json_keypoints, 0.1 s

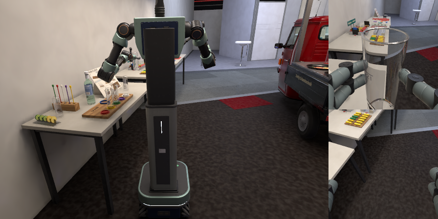R 580 -259 1296, 75 17 -64, 22 -97 0, 126, tips 0 -76 145, 12 74 147, -12 74 147. L 541 271 1175, 96 -13 -25, -14 -99 0, 43, tips 0 30 145, 12 -30 146, -12 -30 146. Base. Camera -1354 -69 1430, 92 4 -38, 3 -100 -2
{"right": {"points": [490.2, -279.9, 1373.1, 563.4, -187.7, 1296.3, 596.2, -330.1, 1295.7], "thumb": [0.0, -75.6, 145.3], "index": [11.5, 74.0, 146.8], "middle": [-11.5, 74.1, 146.8]}, "left": {"points": [425.9, 286.6, 1205.2, 536.6, 239.6, 1174.7, 545.3, 301.8, 1175.0], "thumb": [0.0, 29.8, 144.6], "index": [11.5, -30.1, 146.0], "middle": [-11.5, -30.1, 146.1]}, "base": [0.0, 0.0, 0.000]}

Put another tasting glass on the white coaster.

{"right": {"points": [490.4, -281.1, 1372.9, 563.6, -188.9, 1296.1, 596.4, -331.3, 1295.4], "thumb": [0.0, -75.8, 145.3], "index": [11.5, 73.8, 146.9], "middle": [-11.5, 73.9, 147.0]}, "left": {"points": [430.8, 290.1, 1195.3, 540.8, 246.1, 1164.7, 549.3, 293.2, 1165.0], "thumb": [0.0, 1.7, 134.5], "index": [11.5, -6.2, 139.0], "middle": [-11.5, -5.3, 138.2]}, "base": [0.0, -0.1, 0.000]}
